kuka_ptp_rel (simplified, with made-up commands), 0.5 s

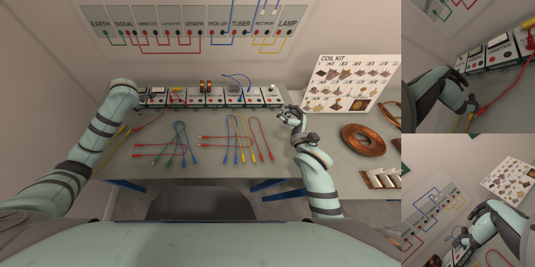R joints -15 23 5 131 16 -24 111, 432 -298 198, 77 64 0, 64 -77 0, 11, tips 14 23 91, 14 57 91, 5 36 62. L joints 31 34 -19 113 61 -138 118, 491 280 112, 0 0 -100, -77 -64 0, 11, tips 15 -23 90, 14 -56 92, 5 -36 62. Torso joints 285. Base. Head 0 55. Camera 105 -1 577, 50 0 -87, 0 -100 0

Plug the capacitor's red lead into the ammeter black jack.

R: PTP_REL {A1 0.08, A2 0.06, A3 0.01, A4 -0.14, A5 0.04, A6 0.03, A7 0.02}
R: GRIP(11.4)
L: PTP_REL {A1 -8.60, A2 7.27, A3 -1.38, A4 2.96, A5 -6.78, A6 15.98, A7 -8.02}
L: GRIP(11.4)
